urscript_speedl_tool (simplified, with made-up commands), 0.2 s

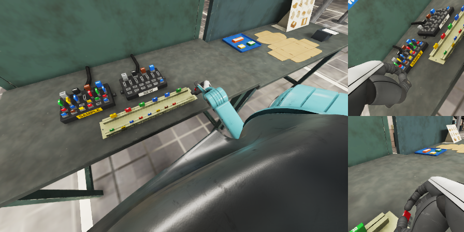R 114 475 484, -56 70 44, 62 0 79, 7, tips 18 31 107, 18 61 108, 6 45 63. L -428 289 -7, 0 100 0, 21 0 -98, 0, tips 33 -78 95, 29 -110 121, 6 -40 64. Base. Camera 527, 0 84 54, 100 0 0

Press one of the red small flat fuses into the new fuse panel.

right: speedl(in_tool([0.024, -0.018, 0.012, -0.43, 0.34, 0.40]), a=5)
right: rq_move(255)
right: set_thumb([0.000, 0.000, 0.000])
right: set_index([0.000, 0.000, 0.000])
right: set_middle([0.000, 0.000, 0.000])
left: speedl(in_tool([0.000, 0.000, 0.000, 0.00, 0.00, 0.00]), a=5)
left: rq_move(255)
left: set_thumb([0.000, 0.000, 0.000])
left: set_index([0.000, 0.000, 0.000])
left: set_middle([0.000, 0.000, 0.000])
set_base([0.000, 0.000, 0.00])
